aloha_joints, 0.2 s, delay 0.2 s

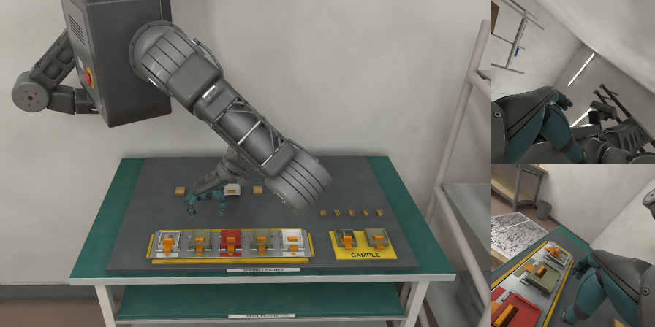R joints 38 48 -95 120 75 -64 -83, 149 -107 91, -1 0 -100, -87 49 1, 67, tips 15 6 124, 24 88 126, 7 88 125, -10 40 66. L joints -54 13 -7 138 155 -81 13, 146 147 518, -40 -20 90, -79 57 -22, 96, tips 15 12 123, 21 -106 124, 4 -106 125, -13 -107 122. Torso joints 567. Base. Camera -231 -990 873, 42 73 -54, 87 -50 0
[-0.950, 0.219, -0.117, 2.409, 2.697, -1.408, 0.220, 1.00, 0.015, 0.012, 0.123, 0.021, -0.106, 0.124, 0.004, -0.106, 0.125, -0.013, -0.107, 0.122, 0.664, 0.838, -1.654, 2.094, 1.316, -1.120, -1.456, 0.70, 0.015, 0.006, 0.124, 0.024, 0.088, 0.126, 0.007, 0.088, 0.125, -0.010, 0.040, 0.066, 0.567, 0.000, 0.000, 0.000]

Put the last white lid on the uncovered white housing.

[-0.952, 0.220, -0.116, 2.413, 2.697, -1.406, 0.221, 1.00, 0.015, 0.012, 0.123, 0.021, -0.106, 0.124, 0.004, -0.106, 0.125, -0.013, -0.107, 0.122, 0.777, 0.530, -1.582, 1.783, 1.466, -1.217, -1.477, 0.70, 0.015, 0.005, 0.124, 0.024, 0.089, 0.125, 0.007, 0.089, 0.125, -0.010, 0.040, 0.065, 0.566, 0.000, 0.000, 0.000]
